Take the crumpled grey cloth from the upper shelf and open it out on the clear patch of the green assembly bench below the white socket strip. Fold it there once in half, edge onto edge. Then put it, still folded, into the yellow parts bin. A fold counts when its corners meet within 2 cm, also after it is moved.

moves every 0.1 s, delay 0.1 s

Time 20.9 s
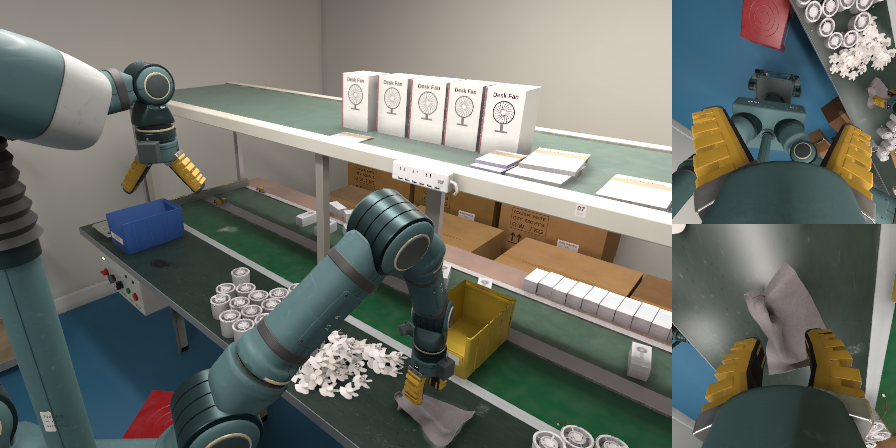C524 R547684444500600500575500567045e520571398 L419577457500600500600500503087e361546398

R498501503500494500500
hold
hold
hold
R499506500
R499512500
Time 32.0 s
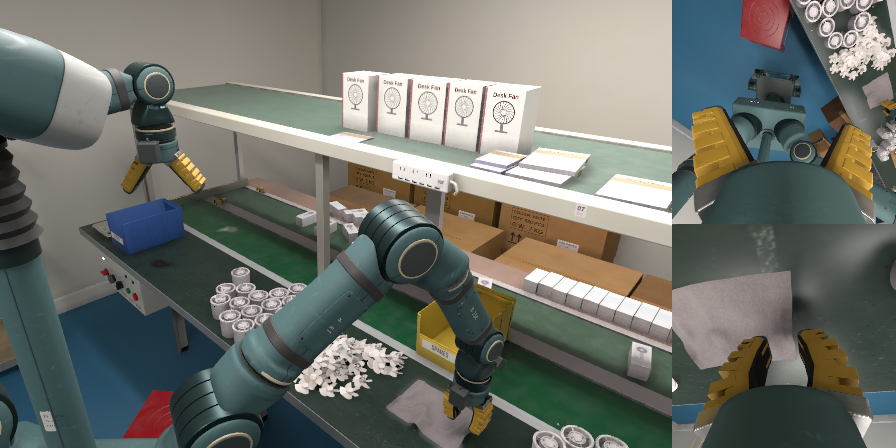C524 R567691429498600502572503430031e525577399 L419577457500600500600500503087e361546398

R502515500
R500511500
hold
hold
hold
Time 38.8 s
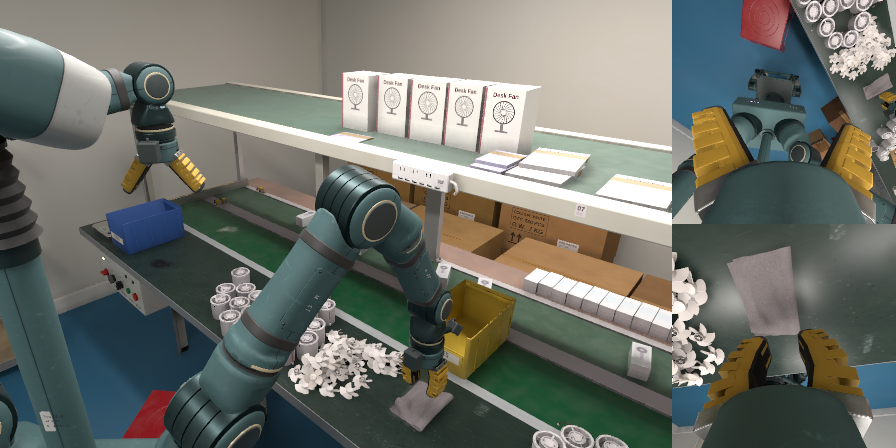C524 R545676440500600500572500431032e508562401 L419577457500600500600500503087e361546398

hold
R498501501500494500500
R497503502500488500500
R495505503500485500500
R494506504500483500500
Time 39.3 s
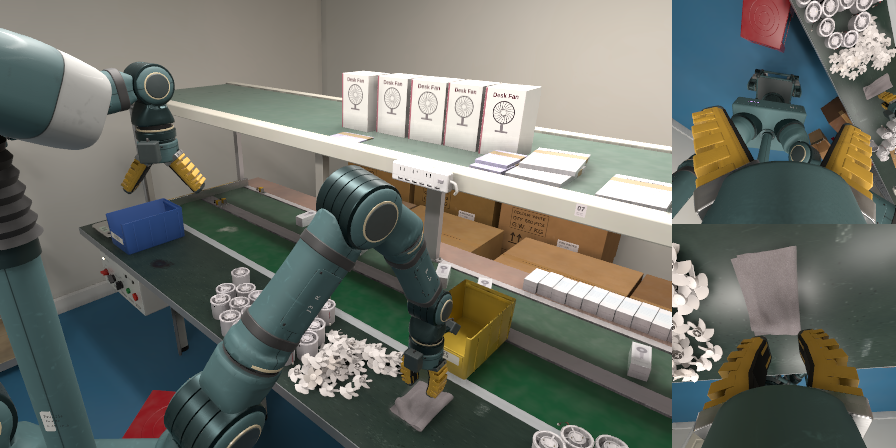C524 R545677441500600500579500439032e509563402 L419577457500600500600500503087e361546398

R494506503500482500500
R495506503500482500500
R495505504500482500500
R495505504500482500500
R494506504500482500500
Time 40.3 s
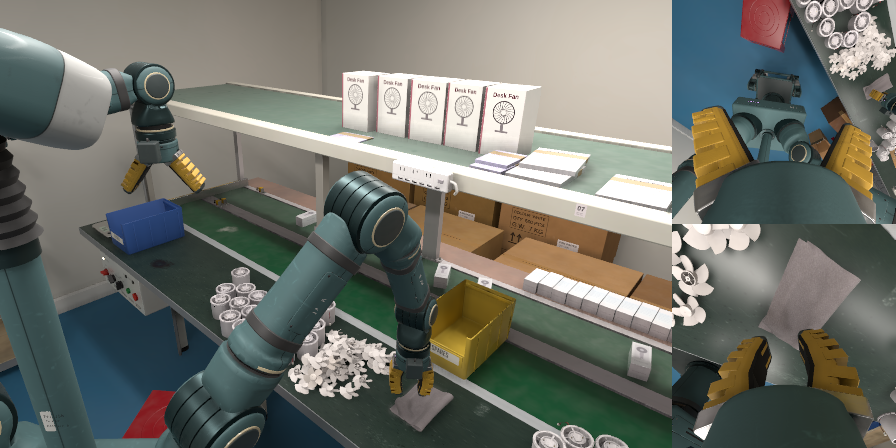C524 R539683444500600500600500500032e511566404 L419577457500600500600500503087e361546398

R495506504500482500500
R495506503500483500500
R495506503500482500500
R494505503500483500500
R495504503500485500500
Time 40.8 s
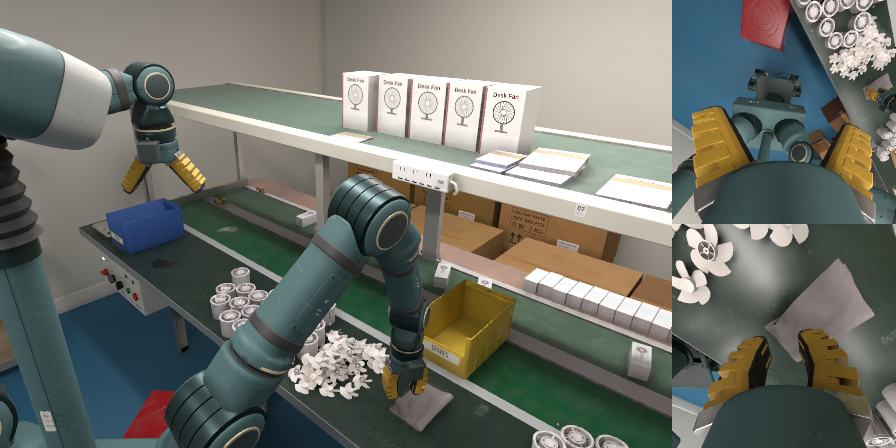C524 R536686446500600500595500532032e513567405 L419577457500600500600500503087e361546398

R496503502500489500500
R499502501500494500500
hold
hold
hold
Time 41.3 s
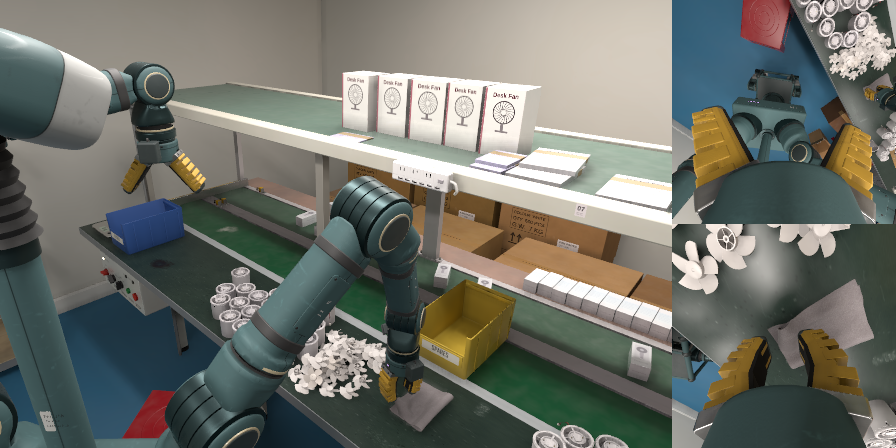C524 R535687447500600500589500545032e513568406 L419577457500600500600500503087e361546398

R499506500
R499511500
R500513500
R502512500
R504508502
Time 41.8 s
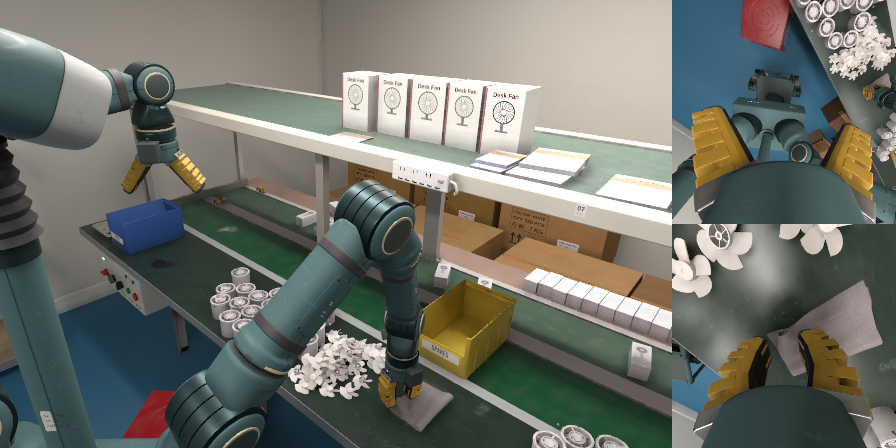C524 R535692447500600500589500545032e515571408 L419577457500600500600500503087e361546398

R506506503
R508503504
R508503503
R507503503
R506504503
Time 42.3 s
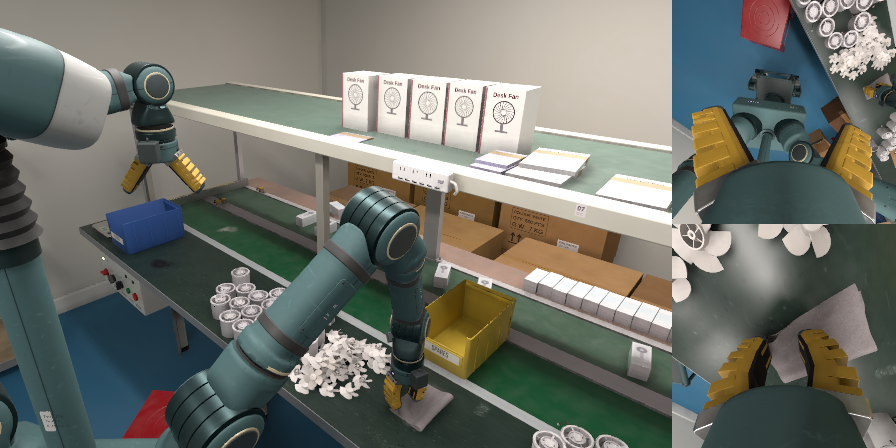C524 R538694449500600500589500545032e517574410 L419577457500600500600500503087e361546398

R504505503
R502506501
R501506500
R500504500500500500497
R500502500
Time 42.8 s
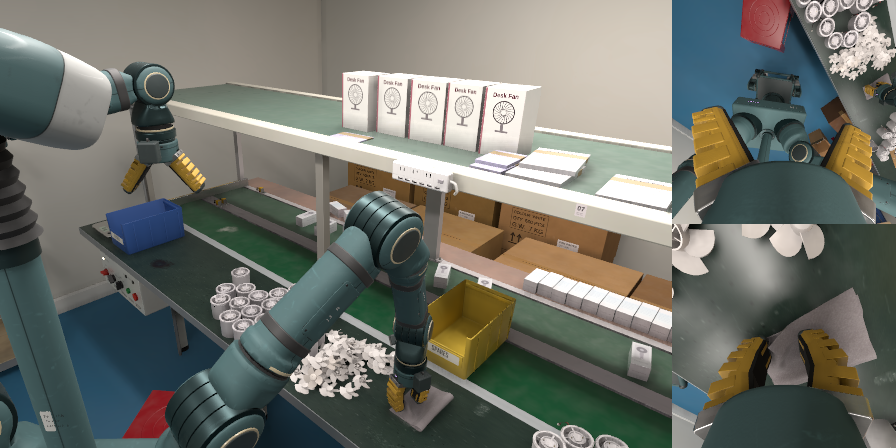C524 R539697449500600500589500545032e518576411 L419577457500600500600500503087e361546398

hold
hold
hold
hold
R498501499500500500519
R495501498
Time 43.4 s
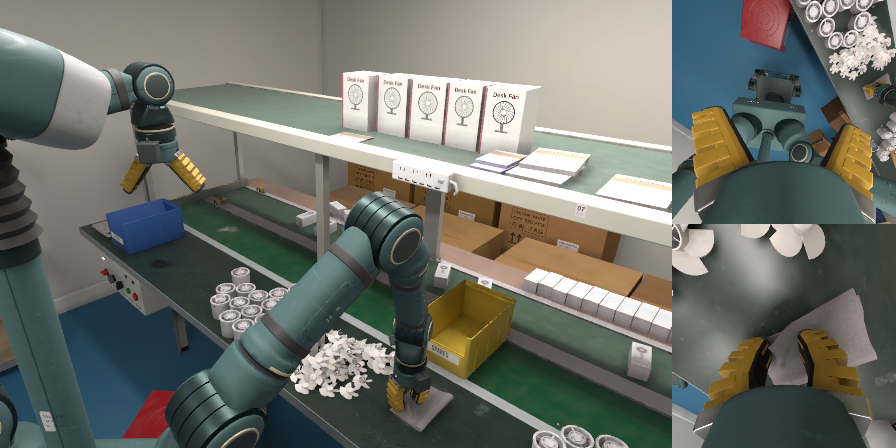C524 R539697449500600500589500545031e518576411 L419577457500600500600500503087e361546398

R494501497
R495501497
hold
hold
R499502500
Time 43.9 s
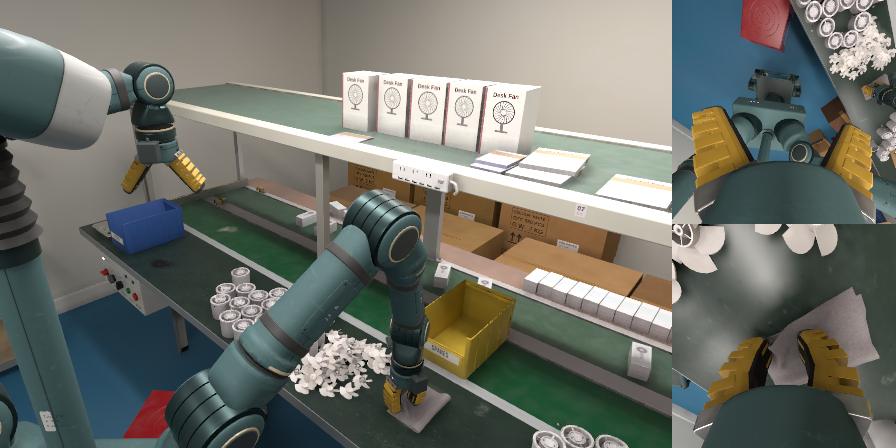C524 R537697448500600500590500545049e518575411 L419577457500600500600500503087e361546398

hold
hold
hold
R499490500
R500479500500502500500
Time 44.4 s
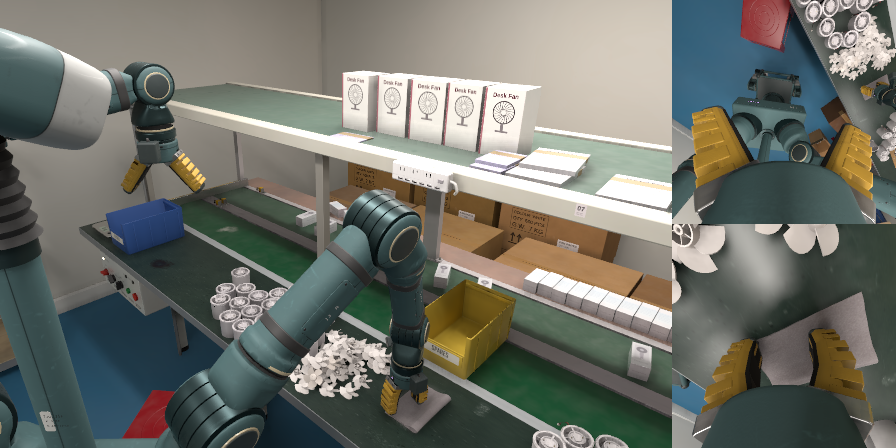C524 R537696448500600500590500545051e517574411 L419577457500600500600500503087e361546398

R501475498501508500500
R503479497500515500500
R504486497500518500500
R503492499500512500500
R501498499500505500500
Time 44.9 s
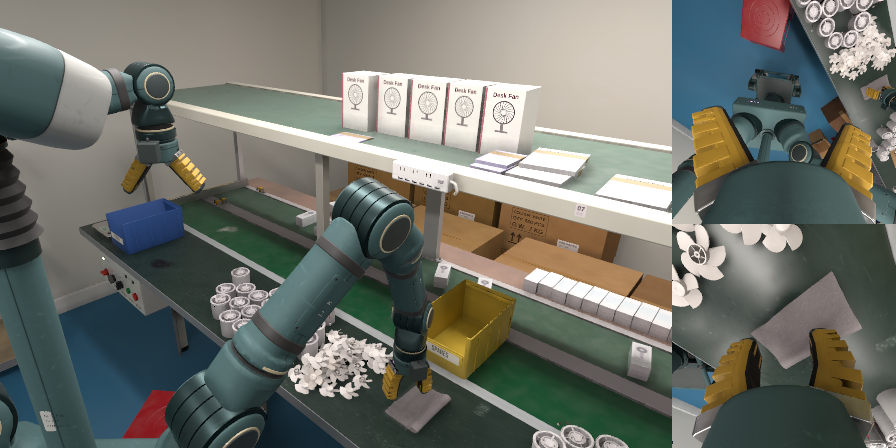C524 R538687447500600500597500525052e513568406 L419577457500600500600500503087e361546398

hold
hold
R502501499500506500492
R505502498500512500500
R507502497500516500500
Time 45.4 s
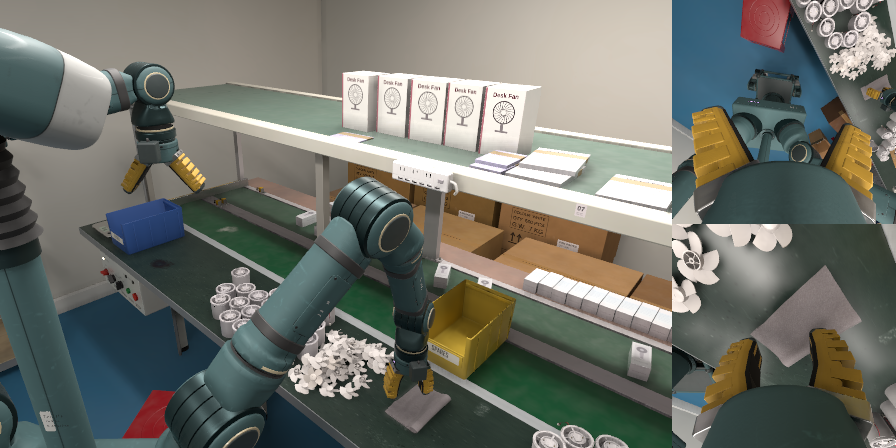C524 R539687447500600500599500515047e514569407 L419577457500600500600500503087e361546398

R508503497500518501500
R508503497500518501500
R508503496500519500500
R508503497500519500500
R508503497500519500500
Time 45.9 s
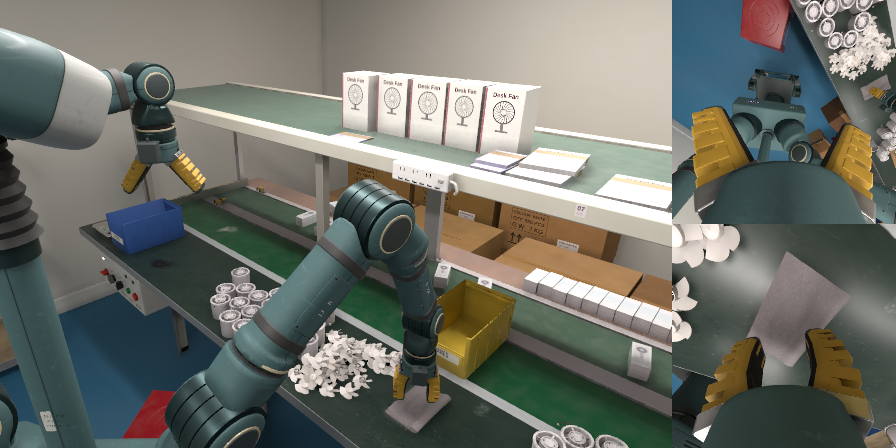C524 R544689445499600500598501482045e514570408 L419577457500600500600500503087e361546398

R508503497500519500500
R508503496500519500500
R507503497500519500500
R508503497500519500500
R508503497500518501500
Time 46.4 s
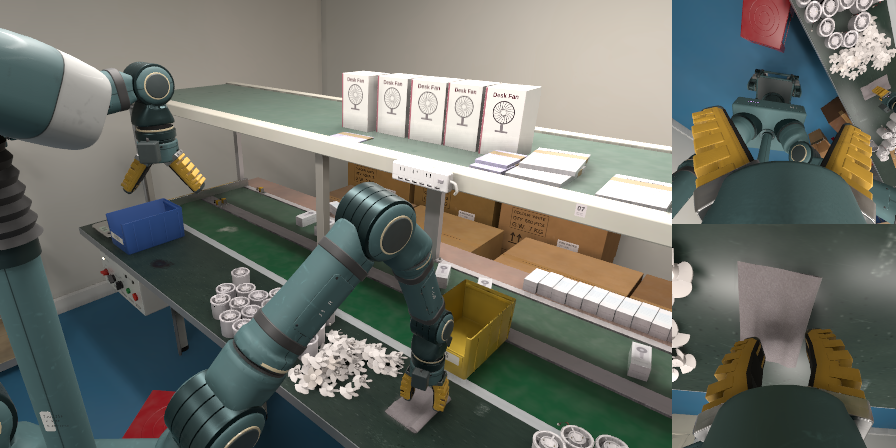C524 R548690444499600501586501449045e515571409 L419577457500600500600500503087e361546398

R508505497500518501500
R507510497500516500500
R505515498500512500500
R503516499500507500500
R501513499
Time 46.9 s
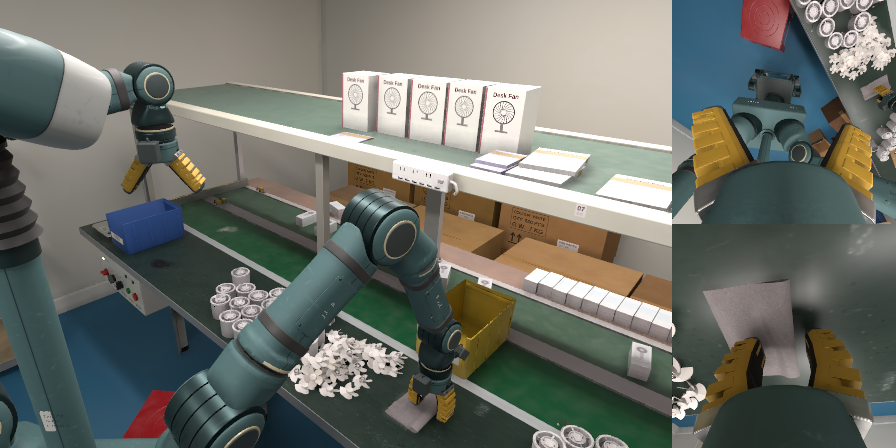C524 R551696442499600501571502430045e518576412 L419577457500600500600500503087e361546398

hold
hold
R500501500
R500501500
hold
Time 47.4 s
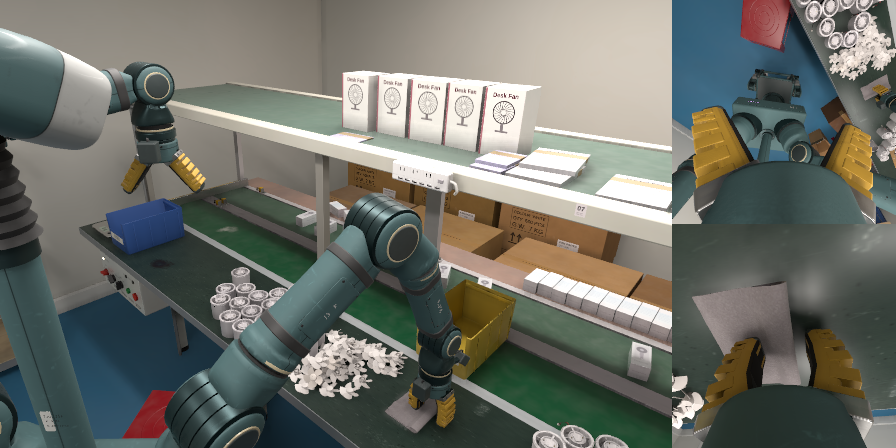C524 R551697442499600501571502430045e518577413 L419577457500600500600500503087e361546398

hold
hold
R500501500
R500502500
hold
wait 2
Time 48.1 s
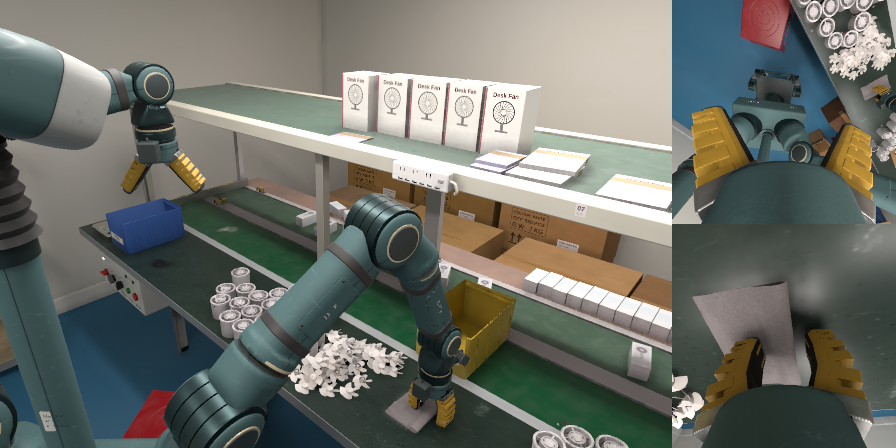C524 R551697442499600501571502430045e518577413 L419577457500600500600500503087e361546398

R499502500500500500460
R498502502500500500460
R496501504500500500460
R494501506
R493501507
R495502505499500499467
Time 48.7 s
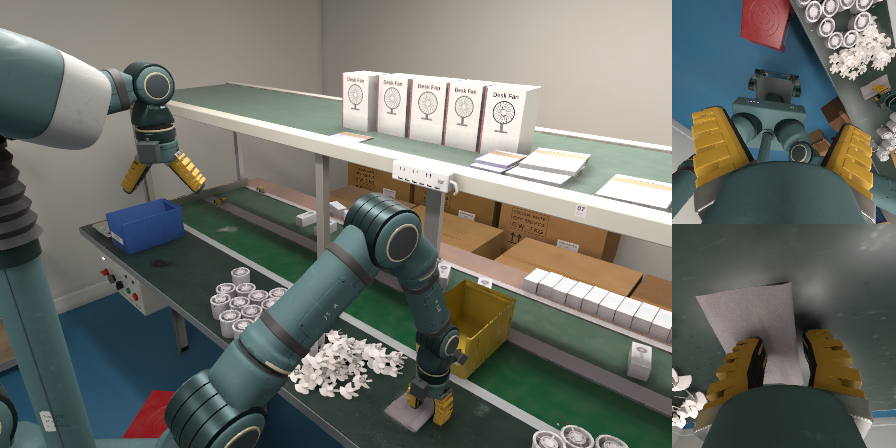C524 R549697444498600502571502429021e518577414 L419577457500600500600500503087e361546398

R497501503
R498501501500500500500
R499501501
hold
hold
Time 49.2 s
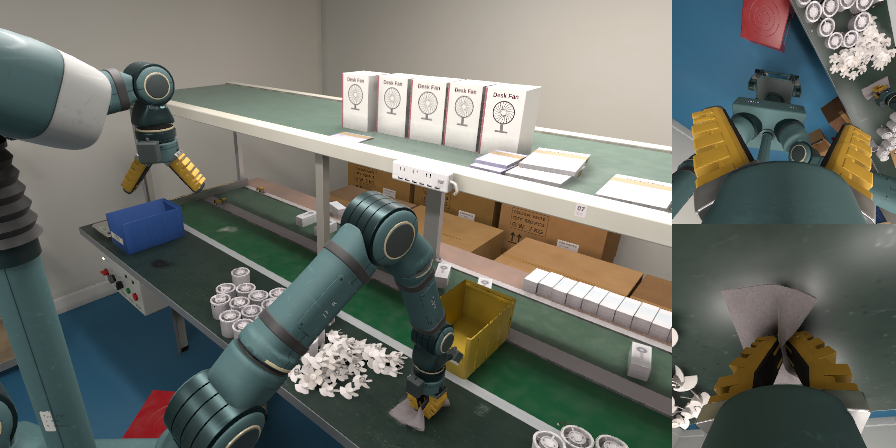C524 R548698445499600501571502429001e517576415 L419577457500600500600500503087e361546398

R496489504
R493477508
R492466511
R493459514500499499500
R496455520500499498500
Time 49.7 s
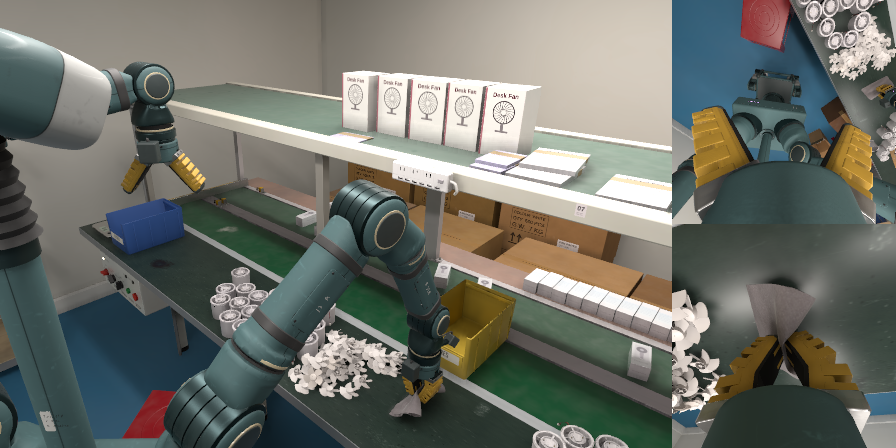C524 R545685449499600501571501430001e511569411 L419577457500600500600500503087e361546398

R500454525501499498500
R505456530501499498500
R509460533
R511471532500499499500
R511484526
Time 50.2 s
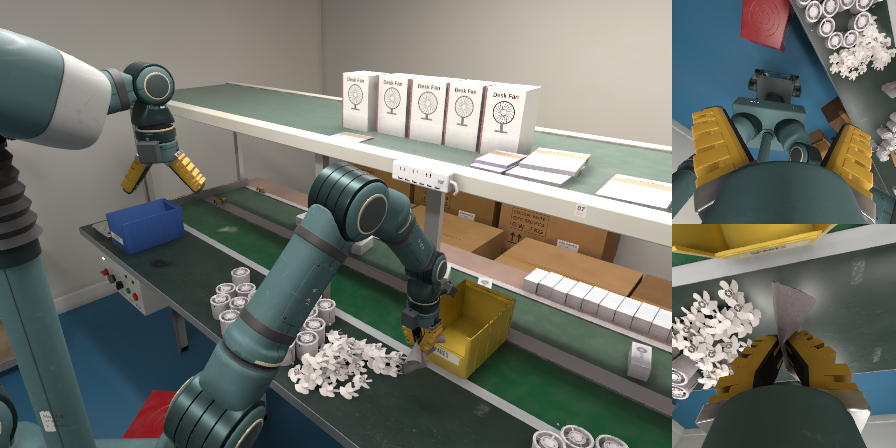C524 R547664464502600503572500431001e505564410 L419577457500600500600500503087e361546398

R507494516
hold
hold
hold
hold
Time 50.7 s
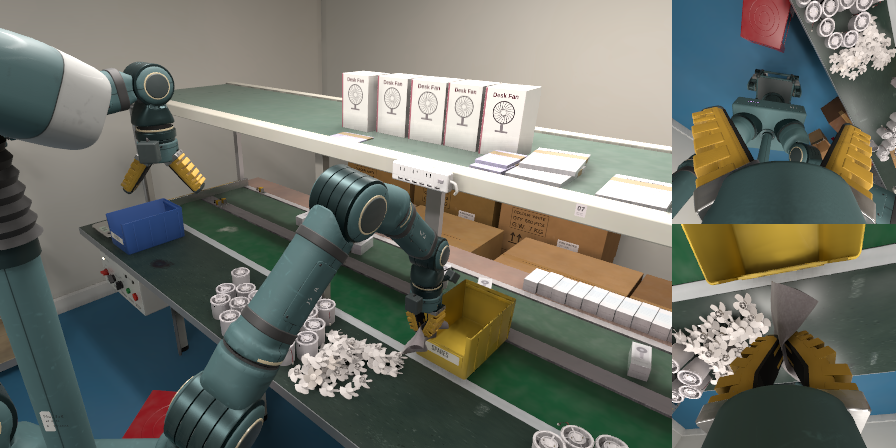C524 R549662468503600503572500431001e505565412 L419577457500600500600500503087e361546398

hold
hold
R510500512
R519500524501500501500
R526501533
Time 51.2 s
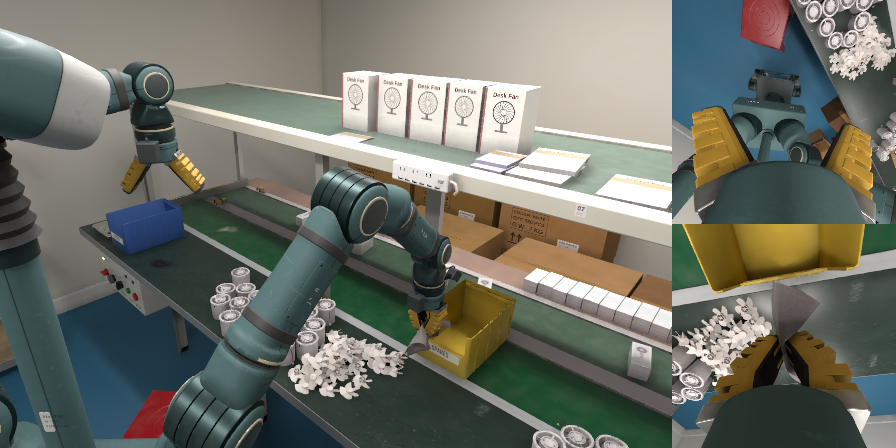C524 R553662473502600503572500431001e507569416 L419577457500600500600500503087e361546398

R529501536501500501500
R530500538501500501500
R530501537
R529505536501500501500
R527511535502500501500
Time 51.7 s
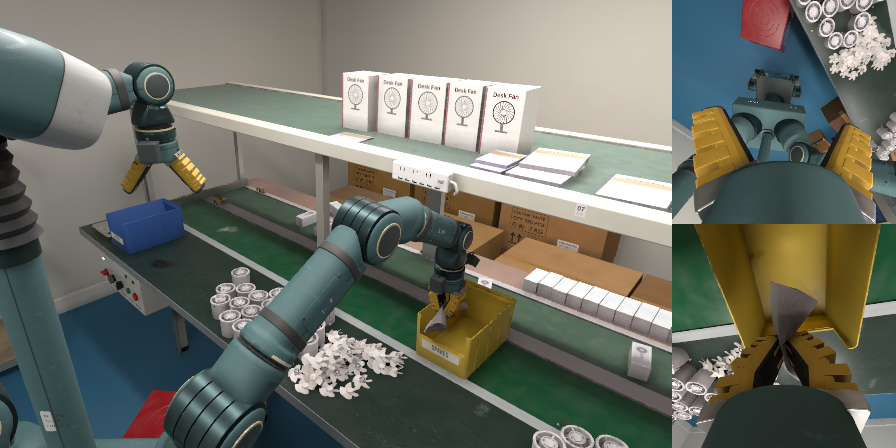C524 R568663492500600504572503431001e515588430 L419577457500600500600500503087e361546398

R521520529502500501500
R515526522502500501500
R511525516502500501500
R509521512502500501500
R504518508503500501500
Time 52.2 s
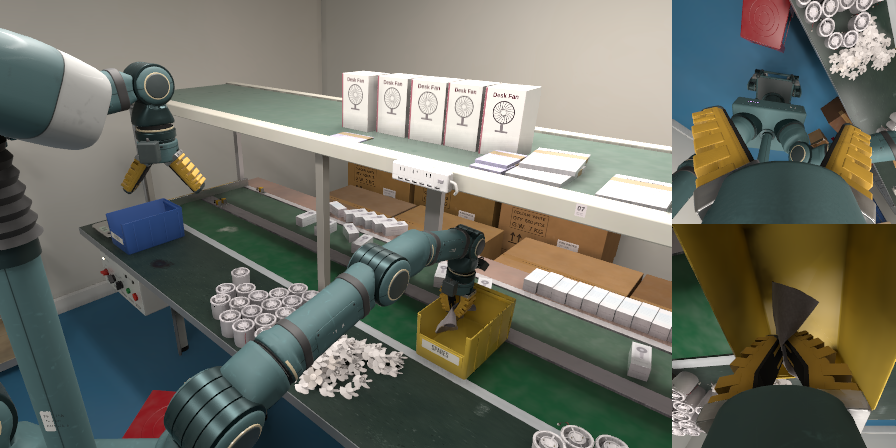C524 R576674504497600507572507431001e520615439 L419577457500600500600500503087e361546398

R500518504503500502500
R500515500502500501500
R503512497500500499500
R507508493498500497500
R511507489497500497500
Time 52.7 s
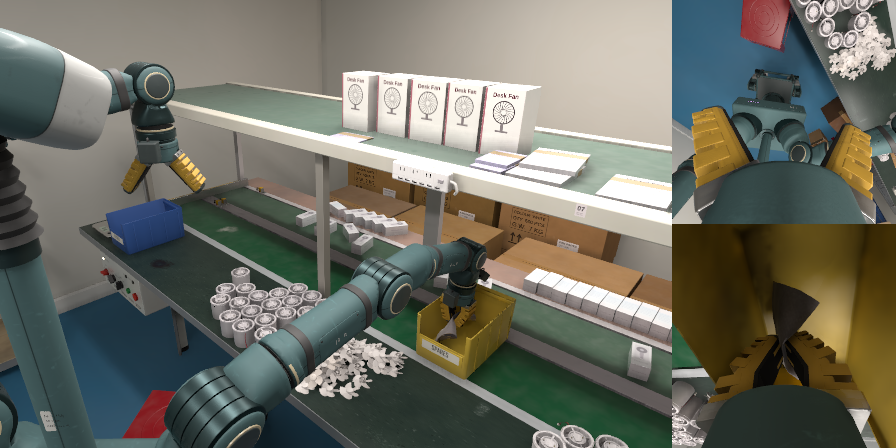C524 R577681503497600508572508431001e521618439 L419577457500600500600500503087e361546398

R514506487496500496500
R514507486495500495500
R512508488495500495500
R511510489495500495500
R509514492495500494500
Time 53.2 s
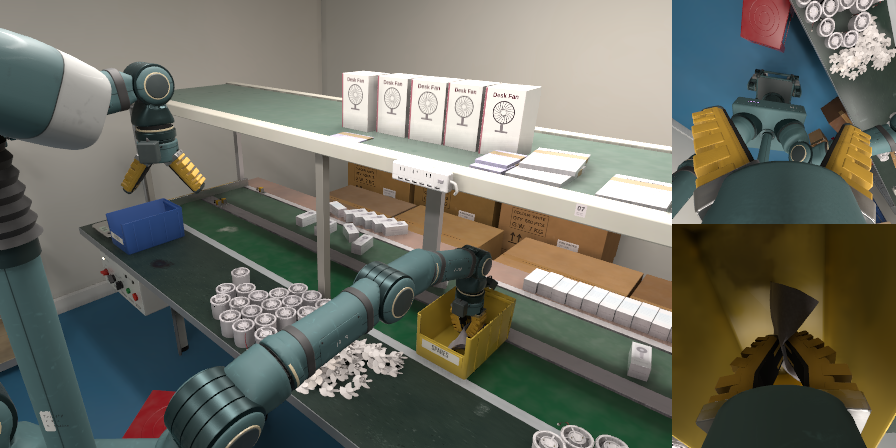C524 R584685497505600500572496431001e522621438 L419577457500600500600500503087e361546398

R505518495495500494500
R501520499495500495500
R500519500495500495500
R500513500
hold
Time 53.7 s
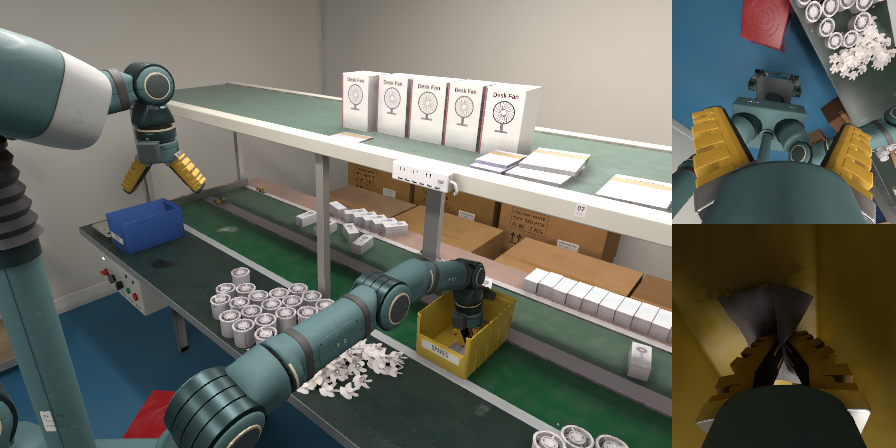C524 R585695496514599492572485432001e521627441 L419577457500600500600500503087e361546398

R500500500
hold
hold
R500500501500500500539
R499499501
R498498502
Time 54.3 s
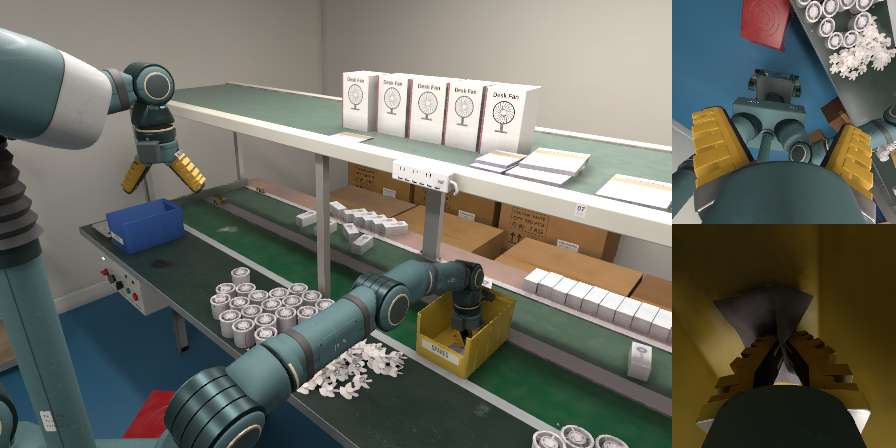C524 R585694496514599492571485432001e520627441 L419577457500600500600500503087e361546398

R497497503
R498496502
R498494502
R498488502
R498481501
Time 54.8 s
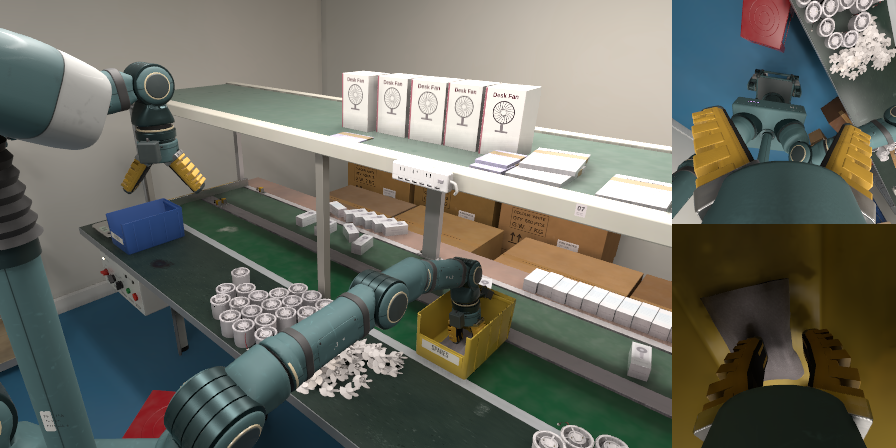C524 R584692497514599492571485432040e520624442 L419577457500600500600500503087e361546398

R496472500501500501500
R493464499503500503500
R489458498506500505500
R488457497507500506500
R489462497506500506500
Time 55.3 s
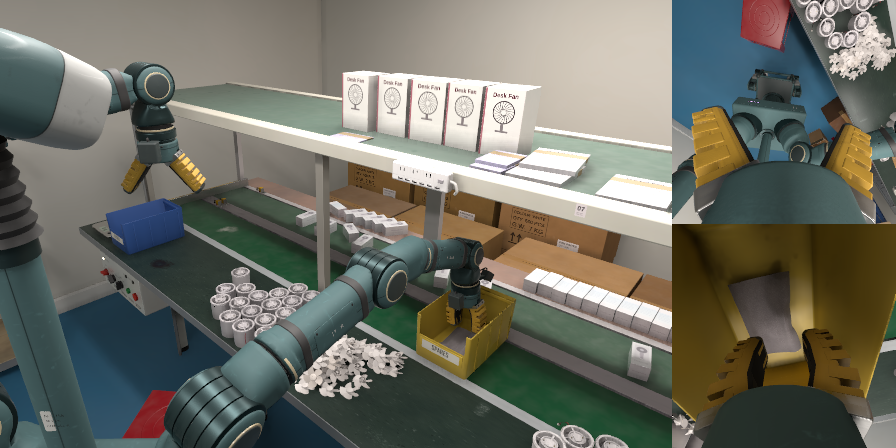C524 R580675496509600498572492431040e518606437 L419577457500600500600500503087e361546398

R491471498505500505500
R495485499
hold
hold
R500501500
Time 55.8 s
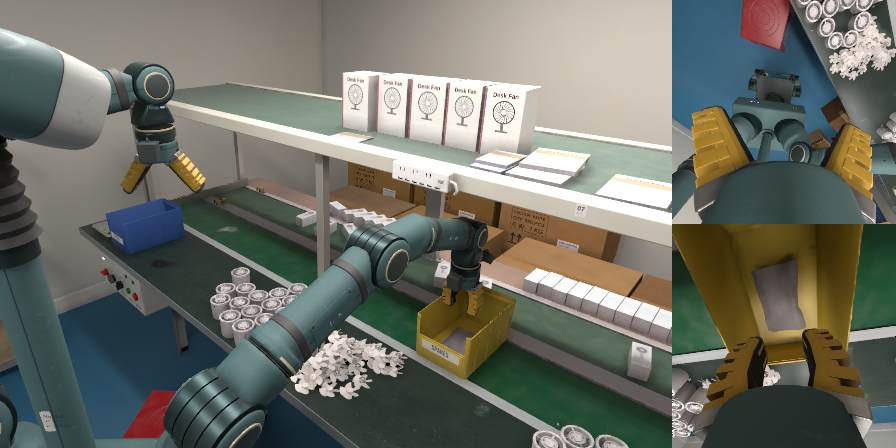C524 R577665496504600504572500431040e518599434 L419577457500600500600500503087e361546398

hold
hold
R490499489501500499540
R478498476501500499540
R468495466501500499540
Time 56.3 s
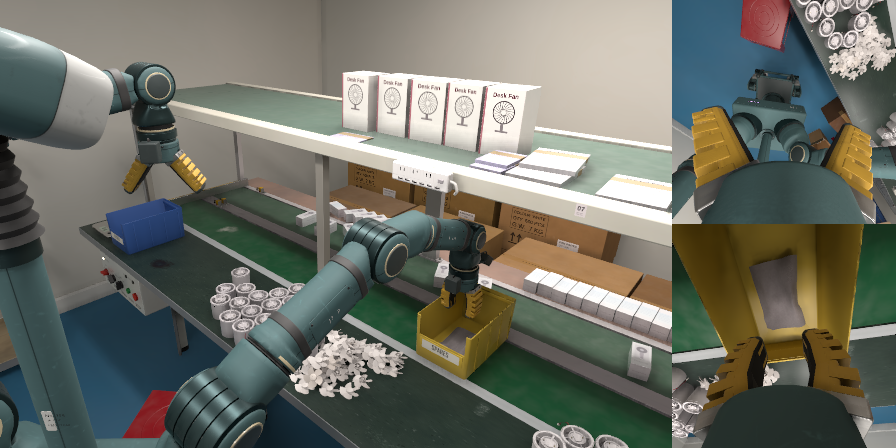C524 R573665491505600505572500431040e515589430 L419577457500600500600500503087e362546398

R463496462501500499540
R462498460501500499540
R462498460501500499524
R467498466501500499500
R475499473
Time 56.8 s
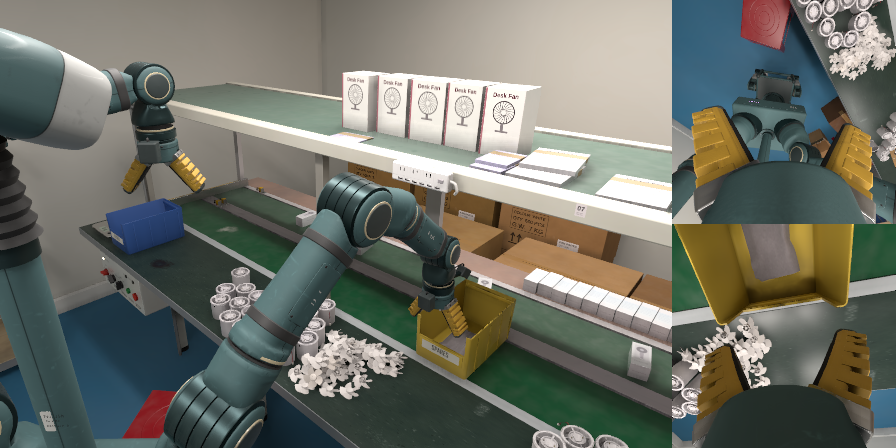C524 R554663471507599508572500431085e506567414 L419577457500600500600500503087e361546398

R486500485
R495500495
hold
hold
hold
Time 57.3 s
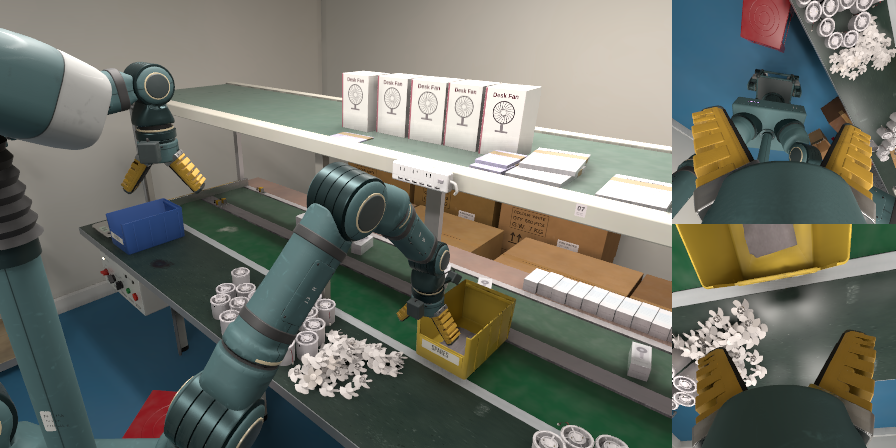C524 R551663467507599507572500431087e505564411 L419577457500600500600500503087e361546398

hold
hold
hold
hold
hold
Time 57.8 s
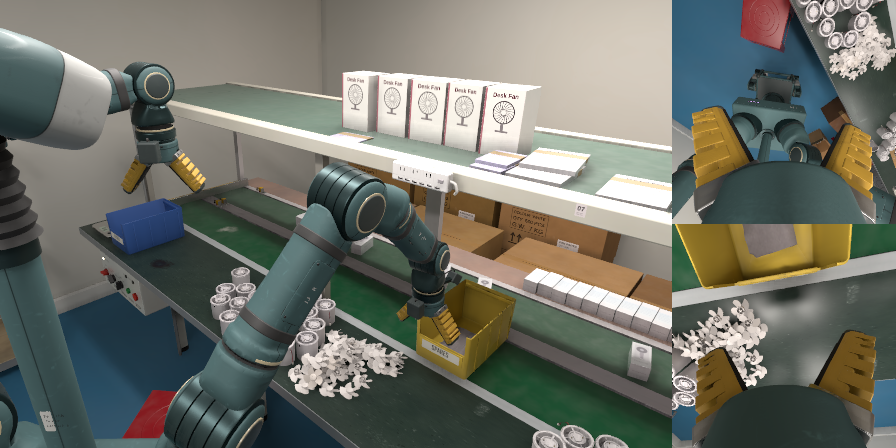C524 R551663467507599507572500431087e505564411 L419577457500600500600500503087e361546398

done
